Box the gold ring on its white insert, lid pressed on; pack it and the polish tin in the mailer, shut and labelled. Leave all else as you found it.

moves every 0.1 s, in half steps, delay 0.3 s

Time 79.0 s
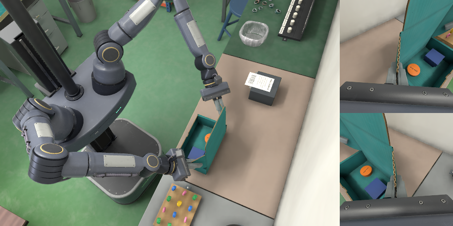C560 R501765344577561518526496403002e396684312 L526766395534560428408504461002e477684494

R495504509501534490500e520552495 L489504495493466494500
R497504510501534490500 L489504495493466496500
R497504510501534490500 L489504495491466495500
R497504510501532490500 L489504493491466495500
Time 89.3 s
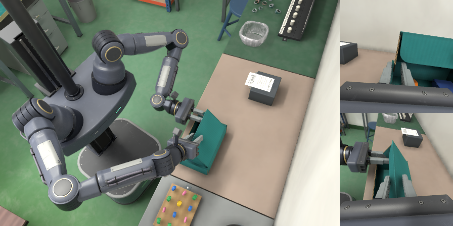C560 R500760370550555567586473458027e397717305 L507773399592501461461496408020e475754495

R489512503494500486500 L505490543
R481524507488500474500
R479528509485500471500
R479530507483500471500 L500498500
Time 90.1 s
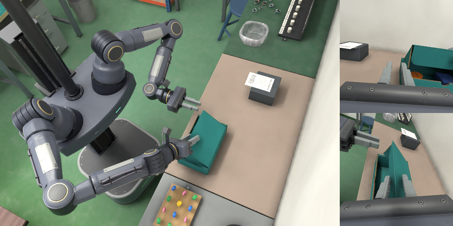C560 R496766372563549561576448462027e391720301 L503771411592501461461496408020e471749505

R491518504497500497500
R493506502509498521500e505508504
R493502502514498531500
R491504504516500533500
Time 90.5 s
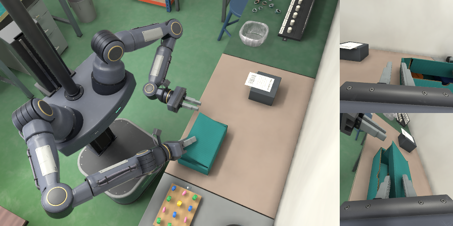C560 R494772373572540556564430468028e389723300 L503771411592501461461496408020e471749505

R491504504516500533500
R490506506516500533500e514504508
R488510507516500533500
R488512507516500533500
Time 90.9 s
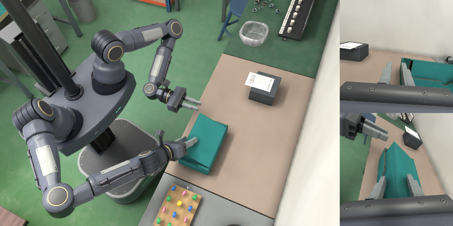C560 R492772373562549561578450462054e390723301 L503771411592501461461496408020e471749505

R488514505516500533500
R490516506516500533500
R493518502514500531500
R496522501513498528500
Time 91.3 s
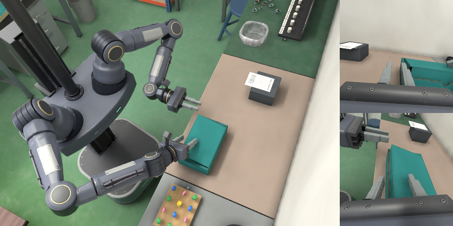C560 R491774374549555568587475457055e393724302 L503771411592501461461496408020e471749505

R498514501508498517500
hold
hold
hold
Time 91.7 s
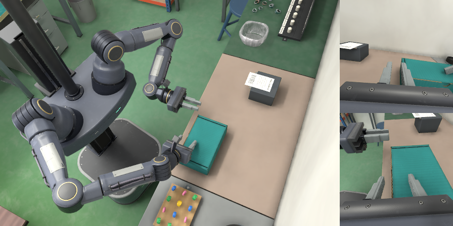C560 R490777375536556574590499457054e397726305 L503771411592501461461496408020e471749505

hold
hold
R495480495498502501460e497490497 L515498512513504497506
R492456485498506501500 L530496525528510495500
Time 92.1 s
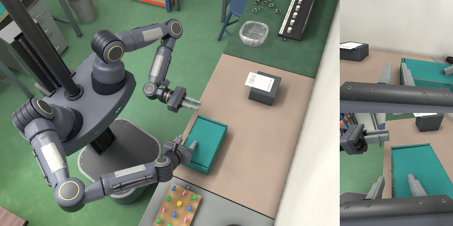C560 R490777375536556574590499457054e397726305 L503771411592501461461496408020e471749505

R482458460499516502500 L535496530535510495500
R472480430500524500500 L535498530536510496500
R465492409501530498500 L536498528536512496500
R464494411500530500500e422484466 L536498528536512496500e503446505
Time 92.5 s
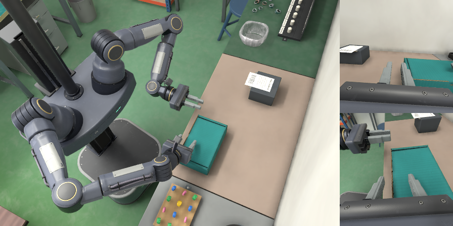C560 R489772373538557572589500454049e393720302 L508771414590504457457509410026e472735509

R477496446500518500500e453494481 L535498530534510497500e502408501
R492498483 L537494533534512497500
L539494531536512496500
L535502530536510497500
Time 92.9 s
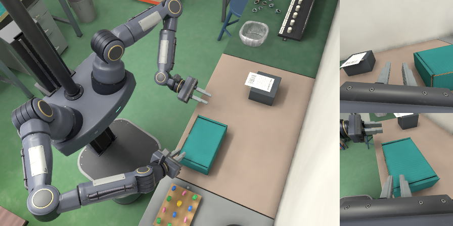C560 R482770355553558563577500436014e378717295 L515772420587513453451534420026e473716512

L535498532534510497500
L537498533535512495500
L535498530535512495500
L535498530535510495500
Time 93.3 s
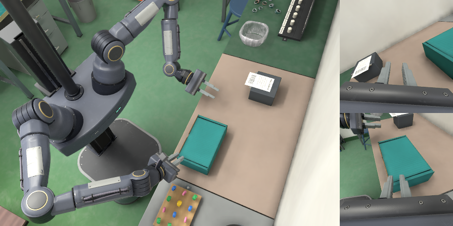C560 R482770354553557562576500435014e378717295 L524771427583524450446555437026e471697510

L535498532536510496500
L535498532536510496500
L535496532534510497500
L537496533534512497500
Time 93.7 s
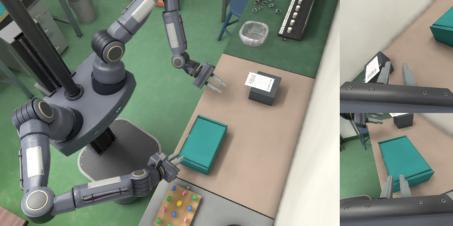C560 R482770354553557562576500435014e378716295 L534771435579536451443573462026e470686506

L535498532535512495500
L535498532536510496500
L536496535536510496500
L537496533534510497500
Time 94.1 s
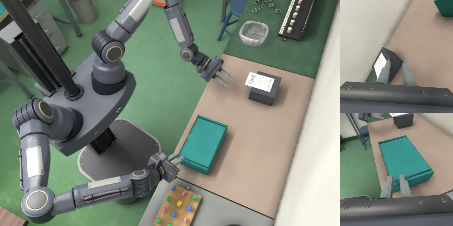C560 R482770354553557562576500435014e378716295 L541771442577545455443581484026e469678502

L536496535534510497500
L533496532532510496500
L518496519519506497500
L505498505507502498500
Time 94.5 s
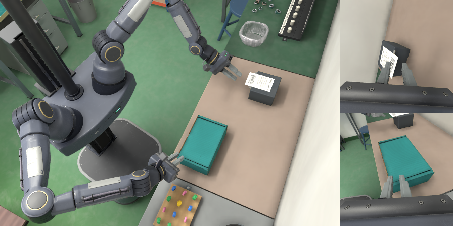C560 R482770354553557562576500435014e378716295 L551770450575555463446583515026e469673496

hold
hold
L512520495
L526542488
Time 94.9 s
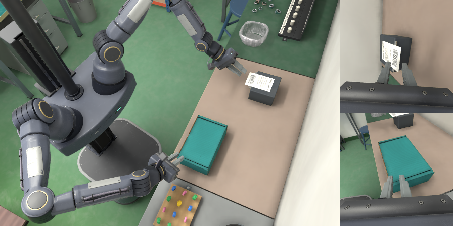C560 R482770354553557562576500435014e378716295 L553770452575557466448582524026e470673495

L533532484
R498498499 L531510486
L517482490
L507466496
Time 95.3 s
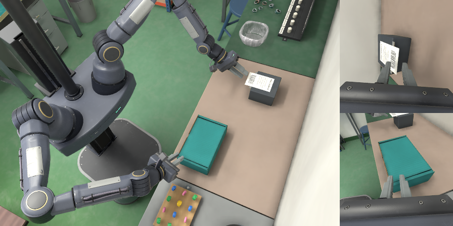C560 R482770354553557562576500435014e378716295 L558776451575557466448582524026e475679493

L502472499
hold
hold
L498498501500500500474
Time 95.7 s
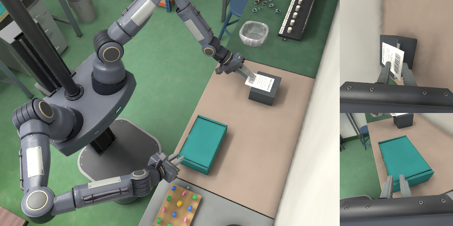C560 R482770354553557562576500436014e378716295 L562772449575557466448582523026e474677492

hold
hold
hold
hold
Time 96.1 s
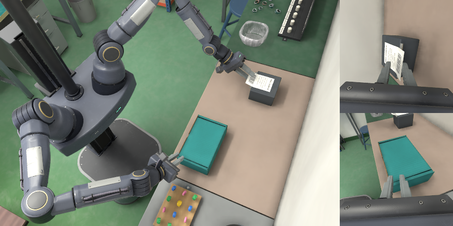C560 R482770354553557562576500436014e378716295 L562772449575557466448582523026e474677492

hold
L498492499
L501474498
L503454497
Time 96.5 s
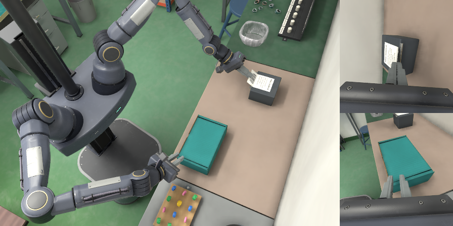C560 R482770354553557562576500436014e378716295 L562772449575557466448582523000e474677492

L503446497
L502444499
L502442499
L503446497
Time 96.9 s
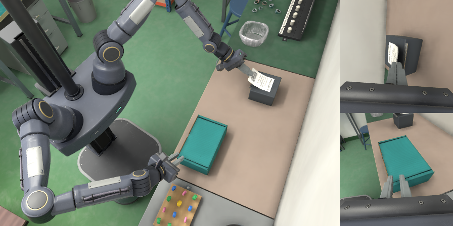C560 R482770354553557563576500436014e378716295 L562766449575557466448582524000e471673492

L502466499
hold
L498498499
hold
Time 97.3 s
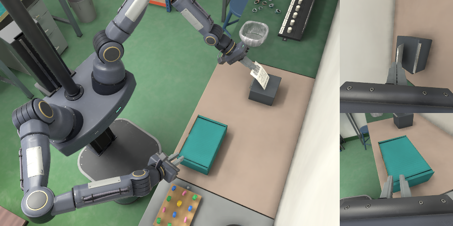C560 R482770354553557563576500436014e378716295 L564754448575557466448582524000e467668493

L491496495
L463488469
L430480444
L415476431501502498500
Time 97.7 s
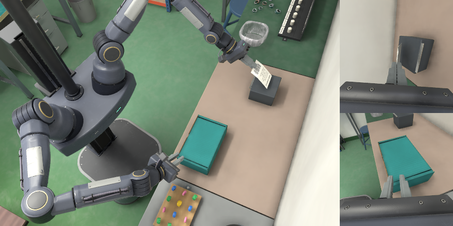C560 R482770354553557562576500436014e378716295 L563754448575557466448582523000e467667493

L415480431
L419484432
L418488430
L417492425e478470444
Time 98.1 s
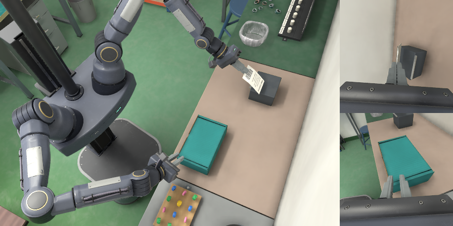C560 R482770354553557563576500435014e378716295 L547750434575557465449582524000e461655479

L422496423500502500500e484478446
L425500419
L427506418
L432510415
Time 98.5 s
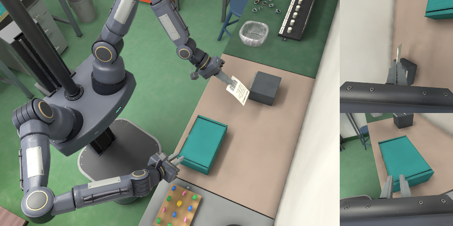C560 R482770354553557563576500436014e378717295 L531748420575557465449582524000e456648467

L435512414
L437514412
L441514411
L444514408
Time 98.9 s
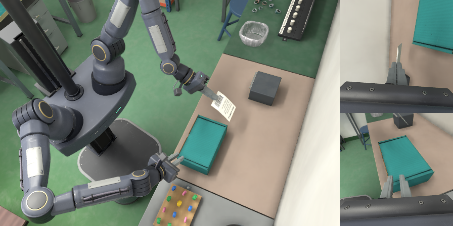C560 R482770354553557563576500436014e378717295 L516750401574557465449582524000e457648454

L451518416
L465530445
L478540473
L480546497
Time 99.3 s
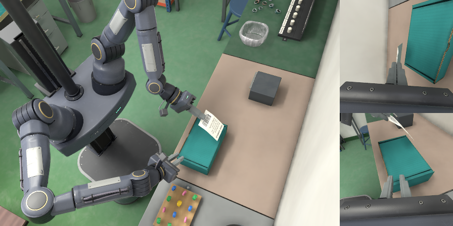C560 R482770354553557563576500435014e378716295 L503754379574557465449582524000e458652437

L475546510
L476546512
L480546511
L488542507
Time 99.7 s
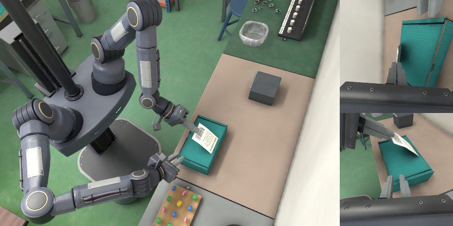C560 R482770354553557563576500435014e378716295 L498763376574557465449582524000e463659427

L493536504
L497518503
hold
hold
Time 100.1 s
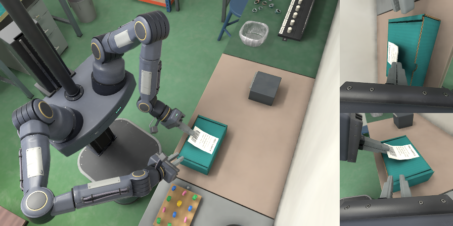C560 R482770354553557563576500435014e378716295 L495773378574557465449582524000e467667421

hold
L499500502
R518498509500500500497
R552494521
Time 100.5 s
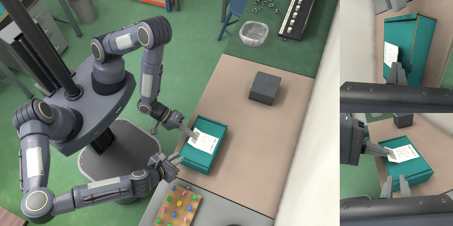C560 R482770354553557563576500435014e378716295 L495774378574557465449582524000e468668421

R579494528
R588496528
R585502532
R576508540e570524548 L498498501
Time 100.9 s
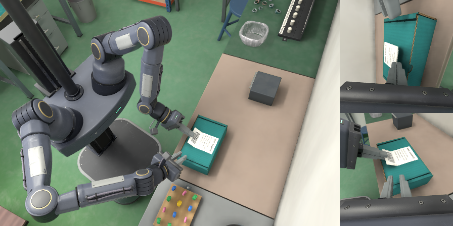C560 R489770356553557563577500436014e388717299 L495774378574557465449582524000e468668420

R565512549
R550516553
R530520541
R513526522
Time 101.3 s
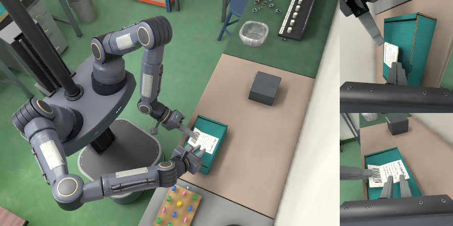C560 R508771364552557563577500436012e404721310 L495774378574557465449582524000e468668420

R502526507
R498516501
L498498501500500500514
hold
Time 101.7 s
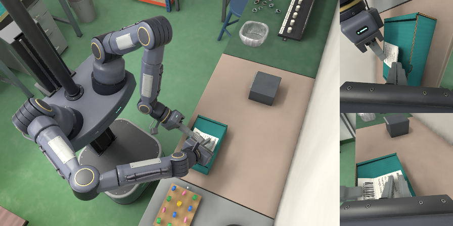C560 R514776371553557563577500436011e409724315 L495774378574557465449582524000e468668420

hold
hold
hold
hold
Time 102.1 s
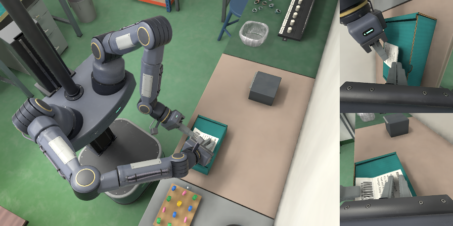C560 R514776371553556563576500435011e409725314 L495774378574557465449582524002e468668420

L493494504
L483488508
L478482511
L478482511
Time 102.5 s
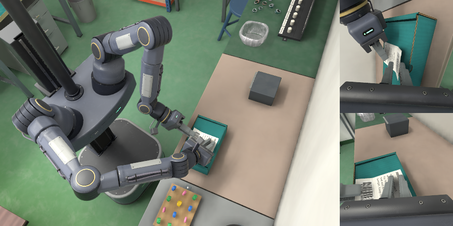C560 R514776371553556563576500435011e409725314 L495774378574557465449582524014e468667420

R496502499 L478476511500500500536
R498490499 L480464511
R481484509 L478456511
R449488526e476482475 L478454511
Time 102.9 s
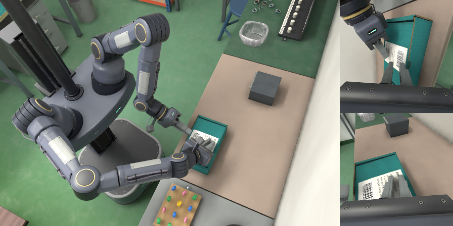C560 R514776371553556563576500435011e409725314 L490771380574557465449582524014e465664422

R446502523e470488473 L479454509
R470516512 L479454509
R493518504 L485466508
R499514502 L493482504
